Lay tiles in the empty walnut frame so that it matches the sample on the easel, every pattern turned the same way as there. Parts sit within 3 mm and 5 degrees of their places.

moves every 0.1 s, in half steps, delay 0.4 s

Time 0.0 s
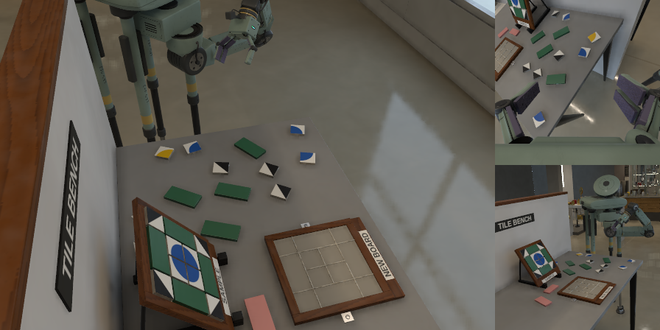C543 R490670547470569434427528562120e513693650

hold
R500494500
R500480500e500480500
R500466500e500466500
R500458500e500458500
R500464500e498462499
R500474500e500474500
Re497488501
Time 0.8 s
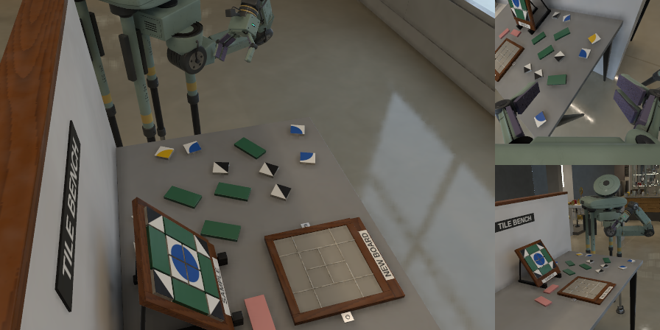C543 R490665547470569434426528562120e513688650

hold
hold
hold
R500498500
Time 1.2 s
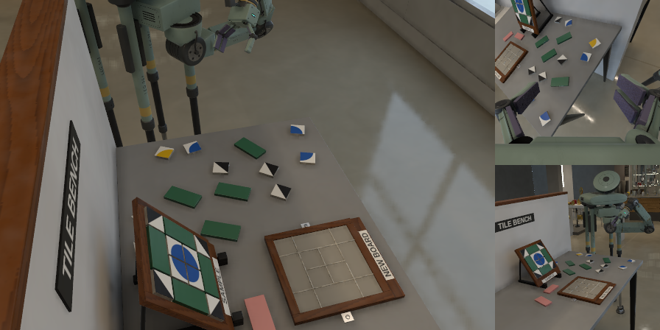C543 R490660547470569434426528562120e513683650

B501501499
B505504493
B512510482
B520516471
B526522461
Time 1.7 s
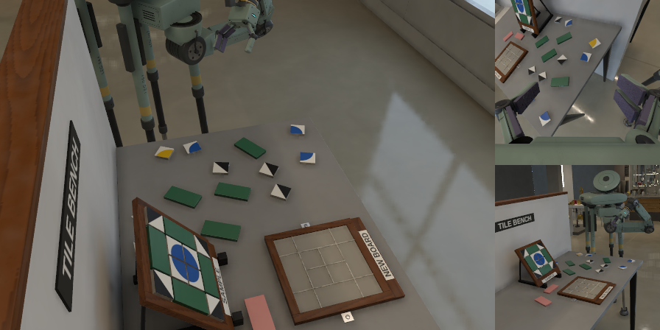C543 R490660547470569434426528562120e513683650

B532526452
B539530444
B544534438
B547536433
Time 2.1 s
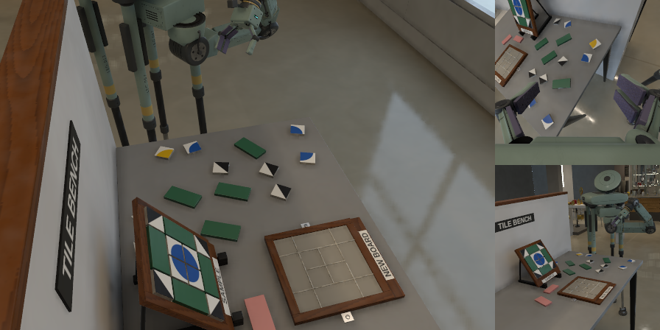C543 R494660542466569436431528566120e525682642

B547536432
B548537430
B548537431
B546535434
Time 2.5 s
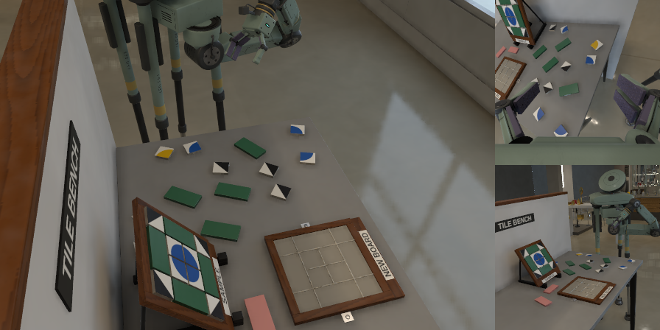C543 R501660527455569443444528578120e551682619

B543533439
B539530443
B533526451
B526521461
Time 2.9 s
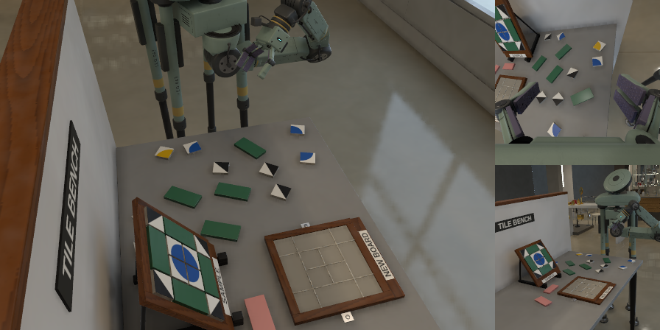C543 R506660509444569454461528588120e574682588

B519516472
B512510481
B505504492
hold
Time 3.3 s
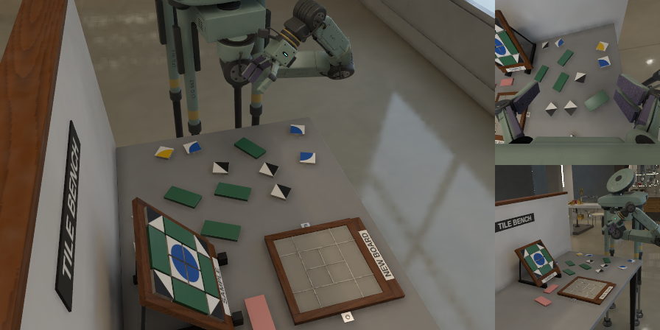C543 R507660494437569464477527593120e586682563

hold
hold
hold
hold
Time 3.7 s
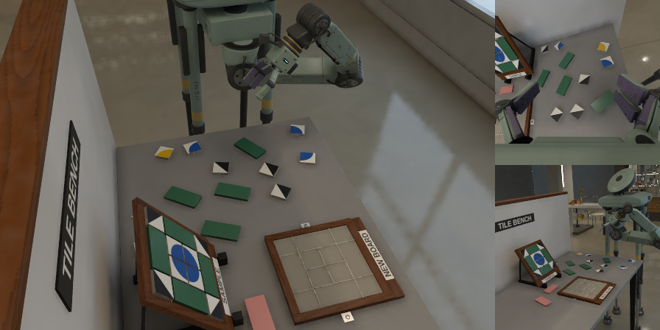C543 R507660490435569467481527594120e588682557

hold
R496506492502500494491
R493510483506500489481
R492514476508500484500
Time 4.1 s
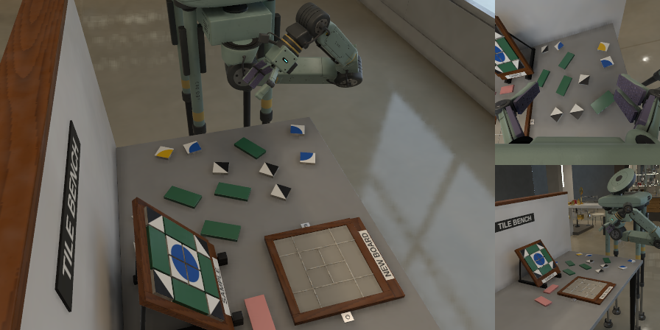C543 R507660490436569467481528594120e588682557

R491518471510500478476
R490520469512500472500
R489522466511500468482
R489520466512498466500
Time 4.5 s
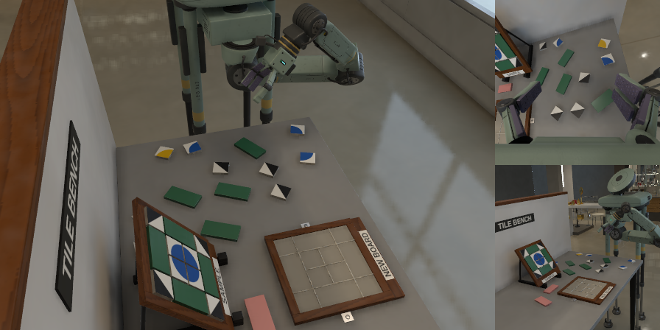C543 R505662487441575469483525595109e589676553

R490520469510498465485
R489520466506498466500
R489522464505496463484
R488524464502496465500
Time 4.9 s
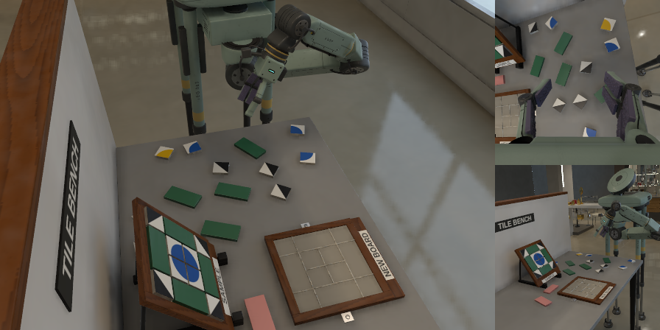C543 R503666479460589478488519597082e586658543

R485528459497498467500e464448440
R483540447492506474500e471484426
R478552437490514481500e477502428
R476562436500520489500
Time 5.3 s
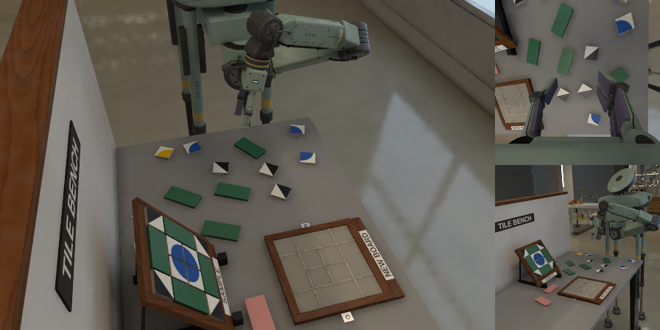C543 R500671471486597481491518598063e579641532

R476568443515524495500
R479578452525524496500
R483582464527522497500
R490574480520520499500
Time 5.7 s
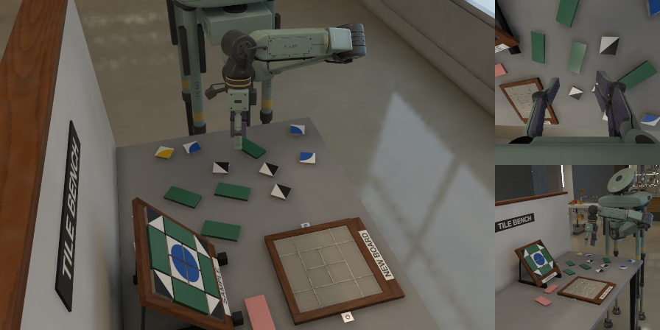C543 R496682459500598479503521598063e573639516

R494560492513516500500
R499542497506510500500
R498524499
R500514500499500502500
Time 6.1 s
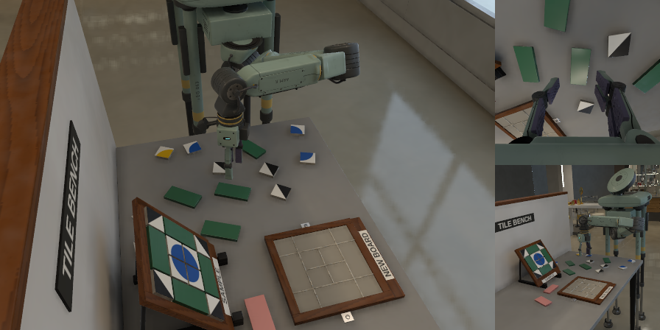C543 R493699451501600497520503598063e568646501

hold
hold
hold
R500502500500500500493
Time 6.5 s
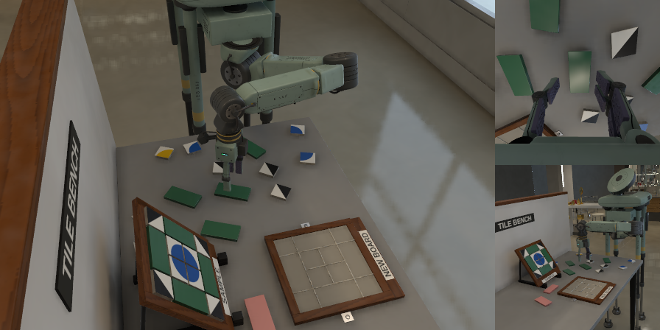C543 R492705450500600500524500597063e568649499

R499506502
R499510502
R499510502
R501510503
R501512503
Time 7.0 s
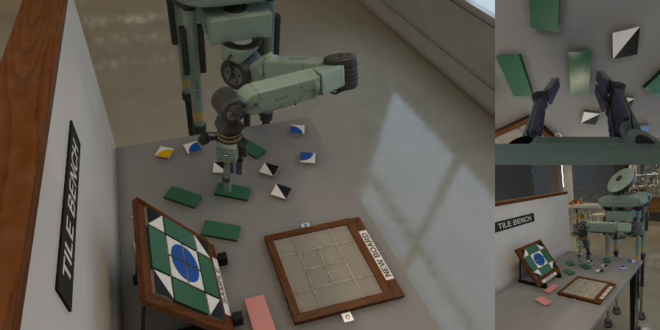C543 R492706450500600500524500597058e568650499

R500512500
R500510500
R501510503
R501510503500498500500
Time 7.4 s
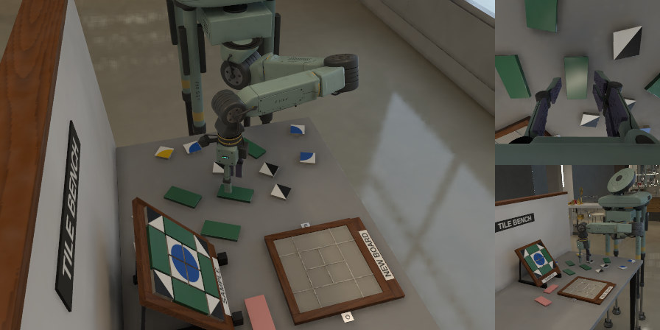C543 R493708451500600500524500597056e569651499

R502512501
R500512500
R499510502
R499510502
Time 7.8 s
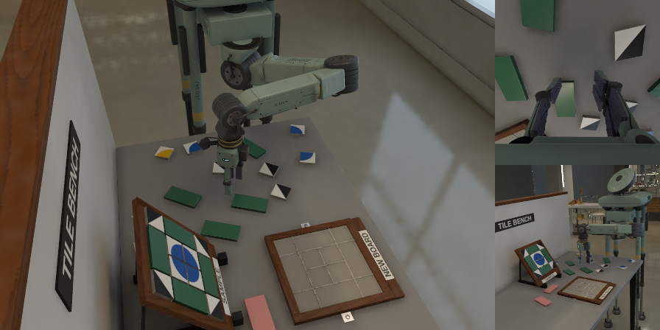C543 R493711451500600500523500597056e569652500

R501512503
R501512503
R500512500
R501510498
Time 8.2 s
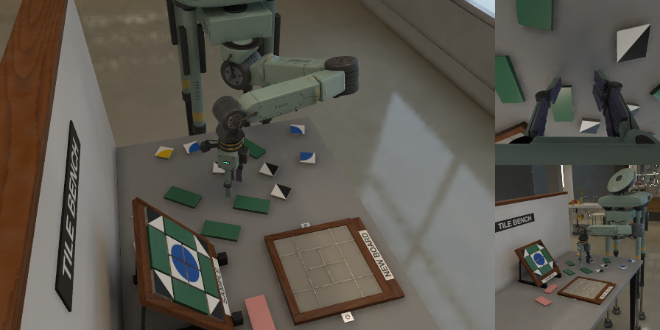C543 R493713451500600500523500597056e569653499

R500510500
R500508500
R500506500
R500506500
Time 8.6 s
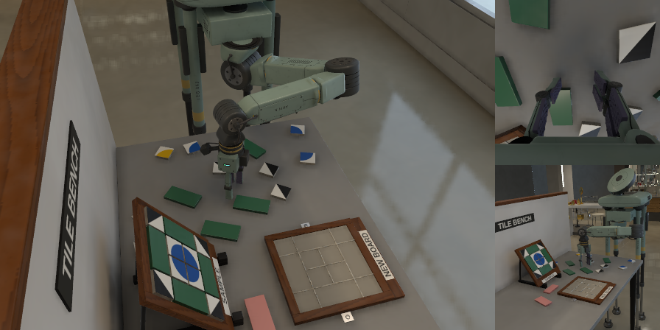C543 R493716451500600500523500597056e570654499

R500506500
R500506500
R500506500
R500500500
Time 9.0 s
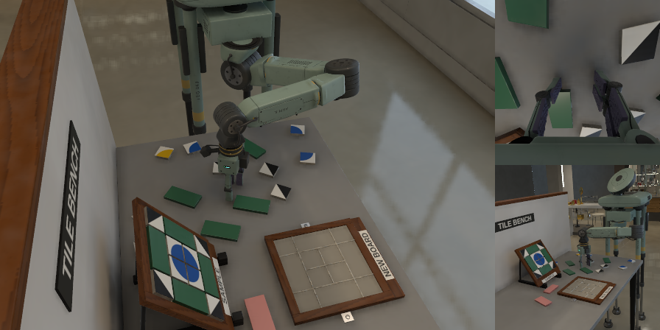C543 R493717452500600500523500597056e570655499

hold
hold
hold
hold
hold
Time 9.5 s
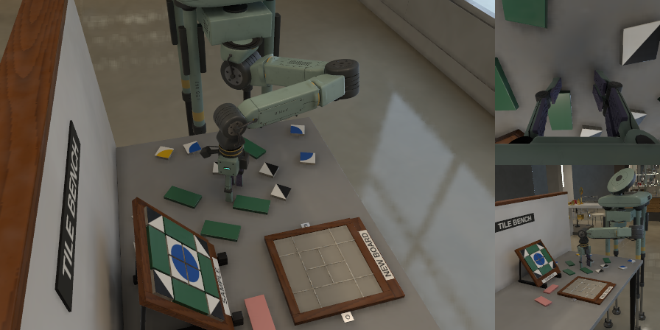C543 R493718452500600500523500597056e570655499

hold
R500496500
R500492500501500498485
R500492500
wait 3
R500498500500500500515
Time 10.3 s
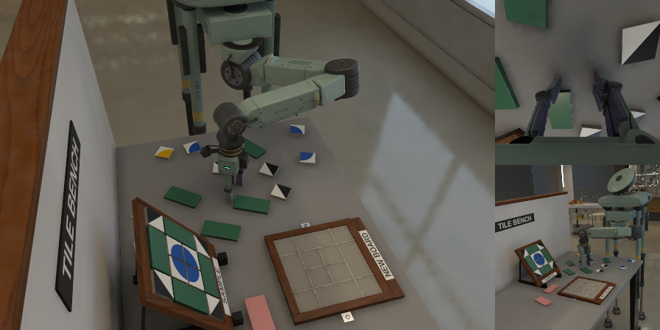C543 R493717452501600500523500597052e569654499

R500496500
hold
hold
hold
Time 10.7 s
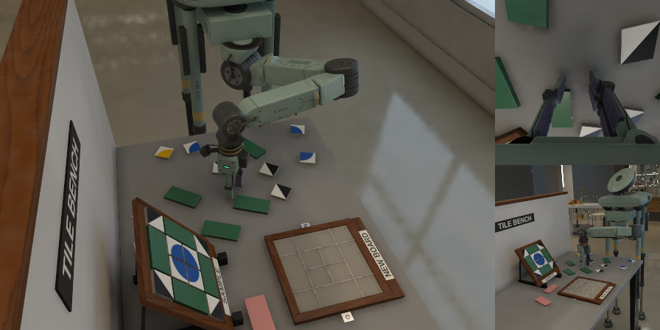C543 R493717452501600500523500597041e569654499

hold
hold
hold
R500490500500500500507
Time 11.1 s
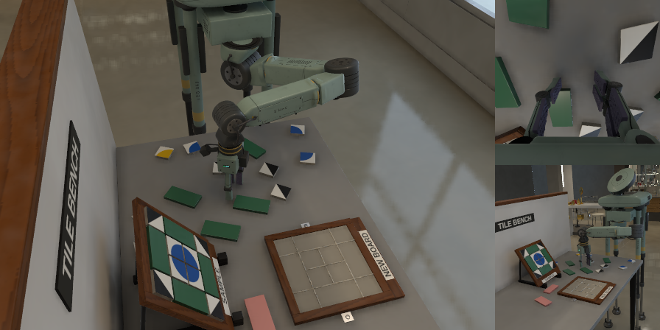C543 R493716452501600500523500597056e569654499

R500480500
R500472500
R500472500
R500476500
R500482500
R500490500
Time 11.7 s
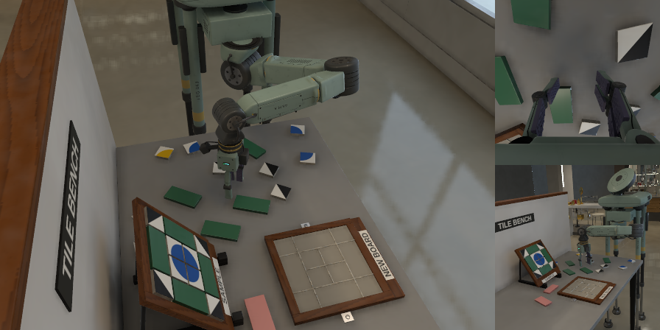C543 R493712452501600500523500597063e569652499

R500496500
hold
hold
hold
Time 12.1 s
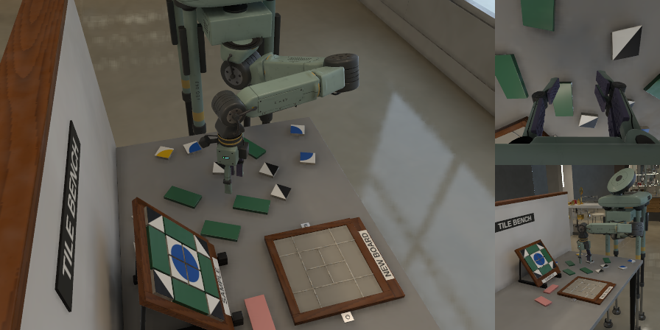C543 R493708452501600500523500597063e569650500

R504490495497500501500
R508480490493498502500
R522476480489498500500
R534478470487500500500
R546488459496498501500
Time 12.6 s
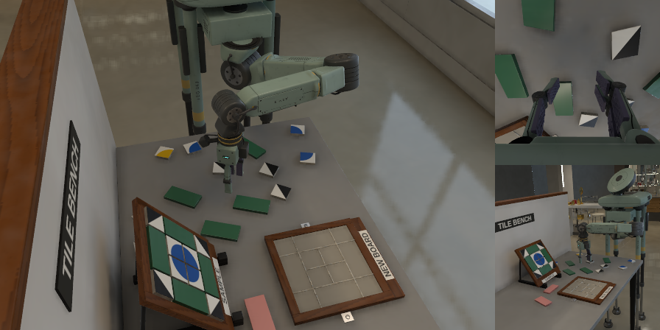C543 R493708451501600500523500597063e569650500

R552498455506498500500
R543512464511498500500
R528520476511498500500
R515522488
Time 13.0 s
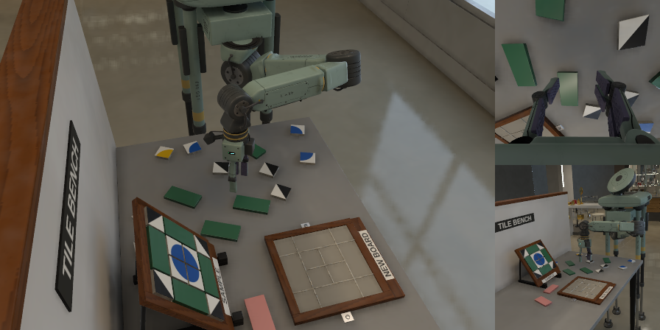C543 R499703446500600492522507597063e571650504

R505520498503500499500
R500514500
R498506499
hold
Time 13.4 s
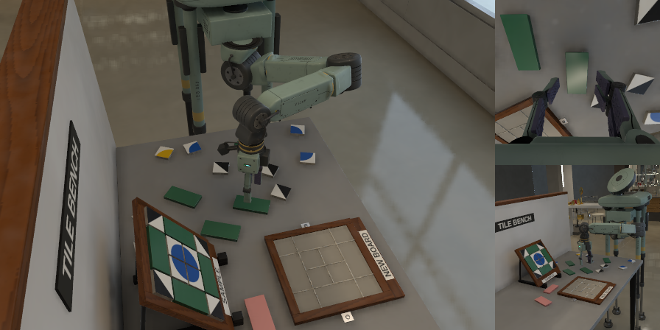C543 R507706439499600500520500598063e571653502

hold
R497520501500500500493
R495538502
R497538501
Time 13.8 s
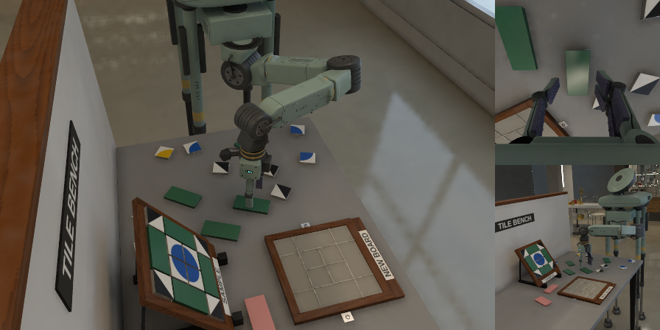C543 R507708439500600501521499598063e571653502

R500526500498500499500
R500516500
R500508500500500500485
R500504500
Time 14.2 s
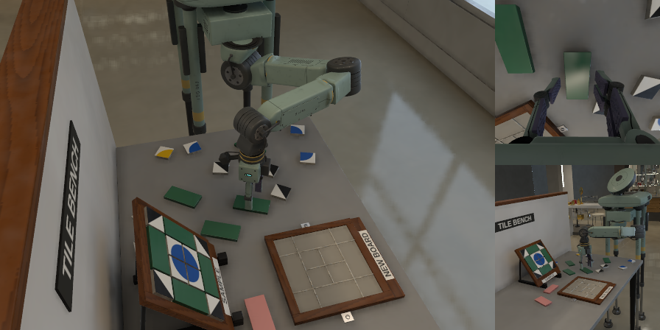C543 R506714439500600501521499598056e572656501

hold
hold
R500492500
R500482500
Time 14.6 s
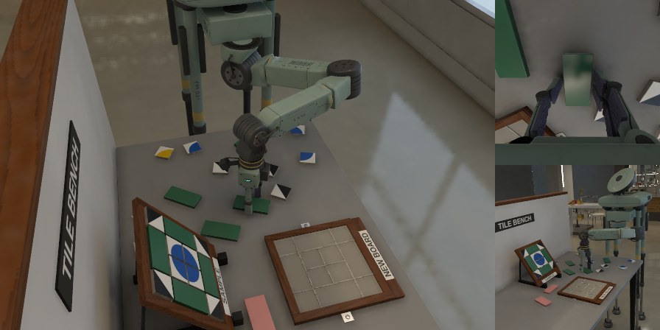C543 R507717439500600500520500598049e572657501

R503472497494492500500
R510462491487486500500
R527456478479486499500
R543458464471488498500
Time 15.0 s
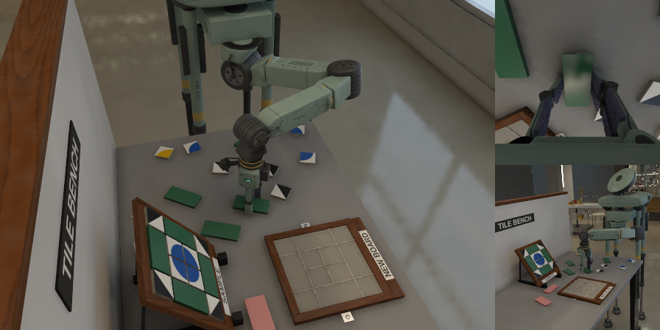C543 R507716439500600500521500598048e572656501

R552466457468490495500
R554472456468492495500
R555480454472486496500
R557486454478476501500
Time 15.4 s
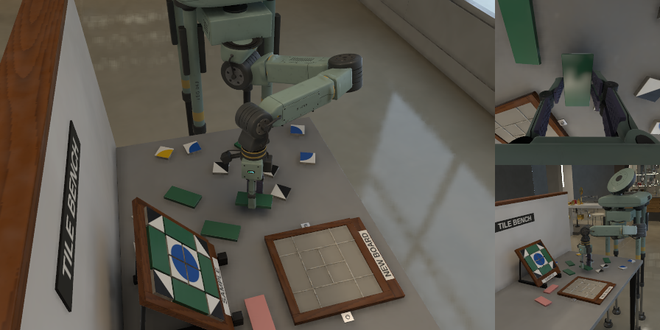C543 R511707435502599488512512599048e574652508

R556490456494472504500
R553494459510474508500
R556498456523480508500
R558502457529488508500
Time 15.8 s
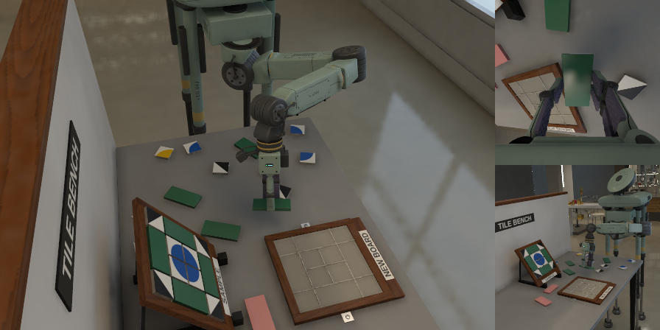C543 R523702425506594467502533594048e578652514

R558506457531492509500
R553512459529492508500
R541518468523490506500
R526522480516488504500
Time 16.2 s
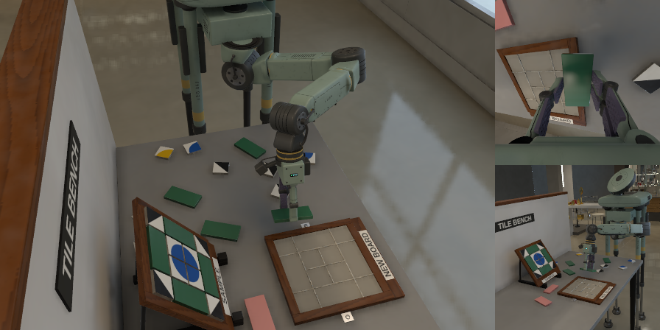C543 R535701416506597478484522596048e574652506

R512522491506492500500
R503518497
R500512500
hold
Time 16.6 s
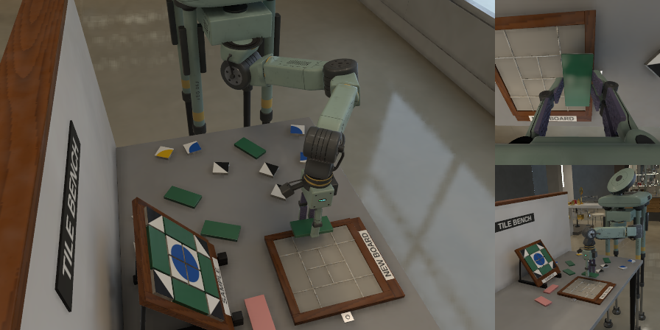C543 R546704408500600499476501597048e567655495

R500502500
hold
hold
hold
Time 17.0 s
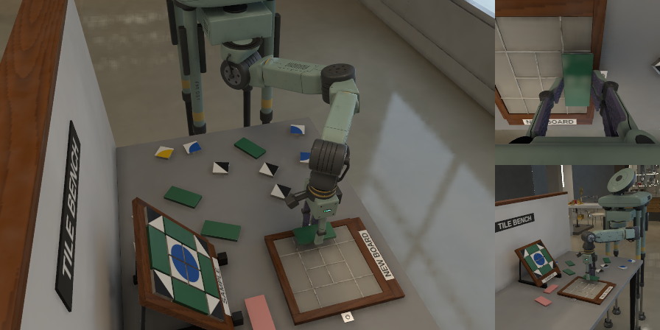C543 R547708407500600500474500597048e567657495

R502508501
R504520499
R505524498500498500500
R503520499
R499514502
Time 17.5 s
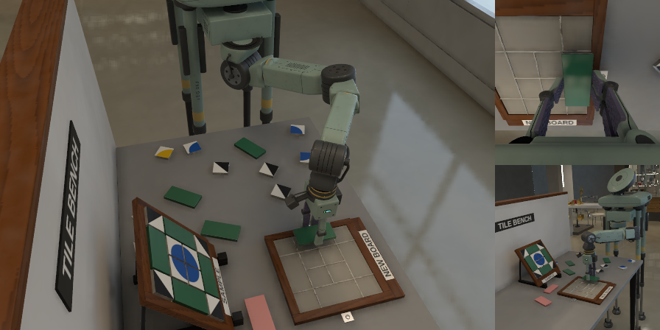C543 R547708407500600500474500597048e567657495

R499508504
hold
hold
hold
